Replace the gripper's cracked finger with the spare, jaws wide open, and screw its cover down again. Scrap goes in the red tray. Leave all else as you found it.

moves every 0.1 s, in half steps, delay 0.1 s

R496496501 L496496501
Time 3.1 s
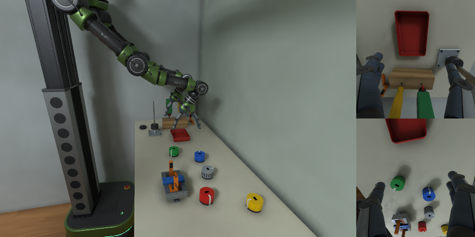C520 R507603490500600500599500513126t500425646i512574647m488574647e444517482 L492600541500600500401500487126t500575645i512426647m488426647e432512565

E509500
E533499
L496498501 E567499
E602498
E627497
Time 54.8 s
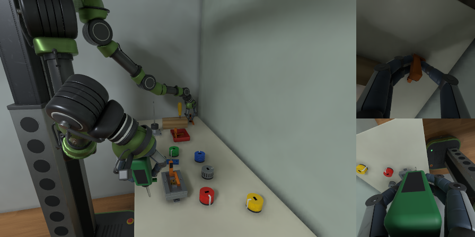C520 R472575345503593538400505497036t500473645i512526646m488526646e412572382 L521630603500600500589500546011t500516646i512486647m488489647e443546542

Lm500505500
Lt500496499i500503499m500502499
Lt500489496i500508497m500506497
Lt500484493i500512495m500509495
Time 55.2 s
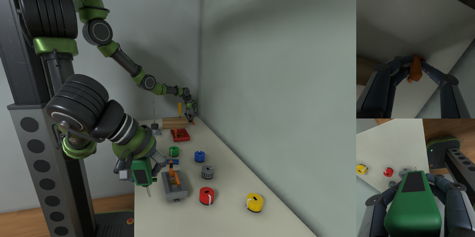C520 R472575345503593538400505497036t500473645i512526646m488526646e412572382 L521630603500600500589500546008t500515646i512486646m488494647e443546542

L498486498i500514495m500509495
L500468496500502500500i500515494m500506497
L503446486500504502500i500517494m500503499
L505428470498508504500i500517493
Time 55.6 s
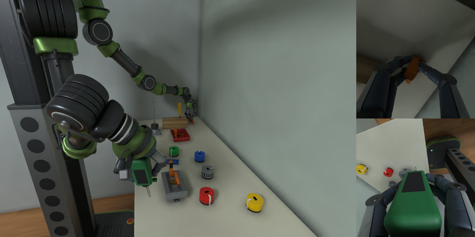C520 R472575345503593538400505497036t500473645i512526646m488526646e412572382 L521628603500600500589500546000t500510643i512485647m488500643e442547542

L512426439495518508500
L525438398495528514500
L534454365494540517500
L542468344494546517500
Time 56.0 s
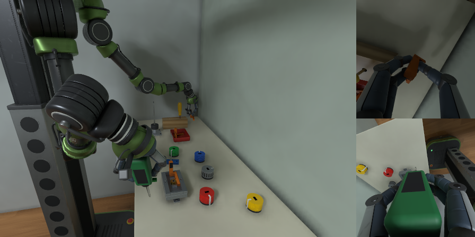C520 R472575345503593538400505497036t500473645i512526646m488526646e412572382 L523618595496600499592504538000t500510643i512485647m488501643e441551537

L543476338494552516500
L543482334497554514500
L539486333499554512500
L537486333499554510500
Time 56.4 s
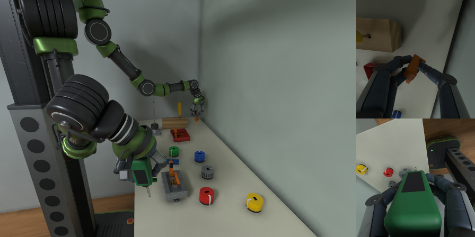C520 R473575345503593538400505497036t500473645i512526646m488526646e412572382 L530613569486599499598514512000t500510643i512485647m488501643e444553528

L534488333499556506500
L532488332500556504500t500490496i500518492
L528490332500558502500
L526488332502558500500
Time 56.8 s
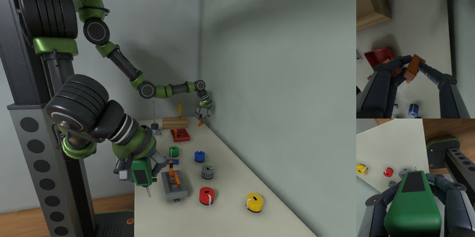C520 R472575345503593538400505497036t500473645i512526646m488526646e412572382 L536612542482598504596518481000t500510643i512485647m488501643e447554517

L520490331502558498500
L514490330500558496500
L510490330501556494500
L504490329499556492500
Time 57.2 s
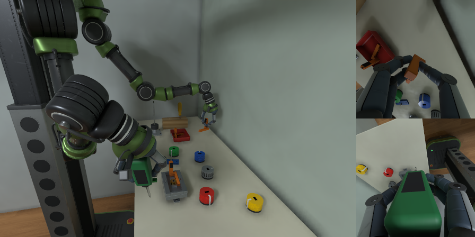C520 R472575345503593538400505497036t500473645i512526646m488526646e412572382 L541610515485598512585519451000t500511644i512486647m488501643e448555507

L499490331501556492500
L494490330499558490500
L487488332499558490500
L481490331499558490500
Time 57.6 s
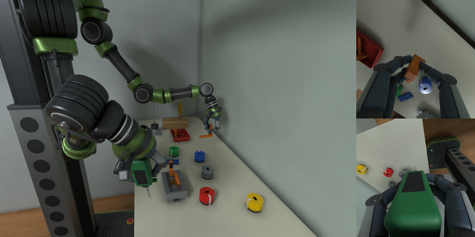C520 R472575345503593538400505497036t500473645i512526646m488526646e412572382 L542609490493599515569516429000t500511644i512486646m488501643e447555497

L473488332499558490500
L467490334497558490500
L461488337497558490500
L452490340497558490500
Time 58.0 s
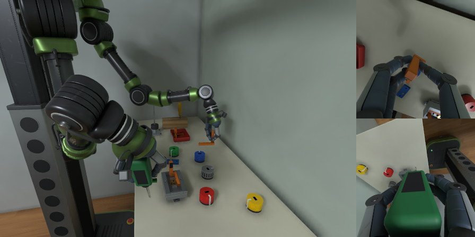C520 R472575345503593538400505497036t500473645i512526646m488526646e412572382 L539607459505599516539513409000t500511644i512486646m488501643e445556487

L444490341497558492500
L436490343497560492500t500490496i500519491m500501499
L429492348497562494500
L421492351496564496500
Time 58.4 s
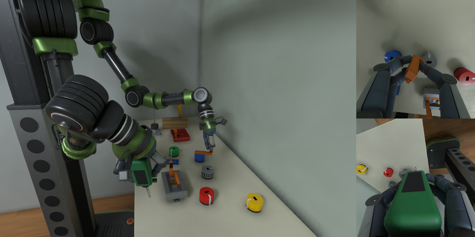C520 R472575345503593538400505497036t500473645i512526646m488526646e412572382 L531606432515598512508511401000t500511644i512486646m488501643e442556478

L410494358498566498500
L401496365498568500500
L388500374500572504500
L377504387503578508500
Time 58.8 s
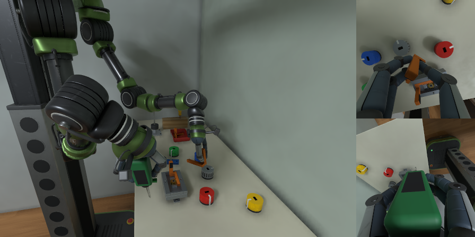C520 R472575345503593538400505497036t500473645i512526646m488526646e412572382 L520605411520598505477510403000t500511644i512486646m488501643e439555470

L375514411507578515500
L384528440510574519500
L411540467510558519500
L445548486507536515500
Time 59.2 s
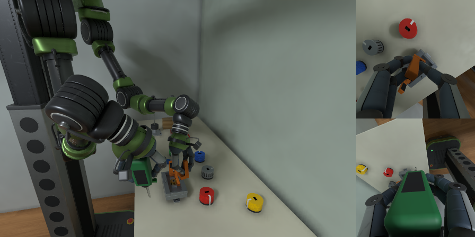C520 R472575345503593538400505497036t500473645i512526646m488526646e412572382 L498607392515599500434510426000t500511644i512486646m488501643e436553462

L474540497
hold
L496510504
L498502504500500500500i500519491m500501500
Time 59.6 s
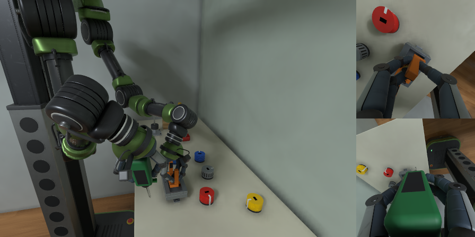C520 R473575345503593538400505497036t500473645i512526646m488526646e412572382 L491614390509600501423507437000t500511644i512486646m488501643e437551459

hold
L498498502
hold
hold
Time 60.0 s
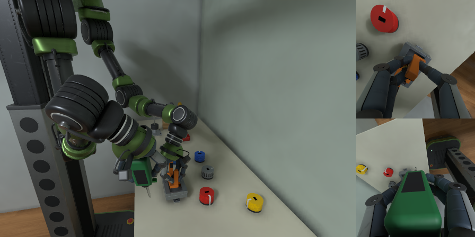C520 R472575345503593538400505497036t500473645i512526646m488526646e412572382 L491615390508600501422507437000t500511644i512486646m488501643e437551459

L498498504
hold
hold
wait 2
L496510502502500498500
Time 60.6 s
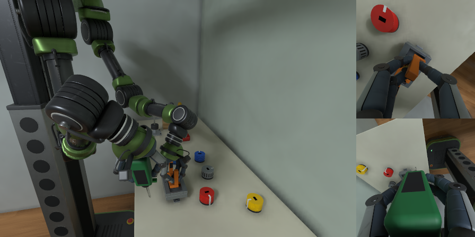C520 R472575345503593538400505497036t500473645i512526646m488526646e412572382 L491615390508600501423507437000t500511644i512486646m488501643e437551459

L496518502504500496500
L496518502
L498510502
hold
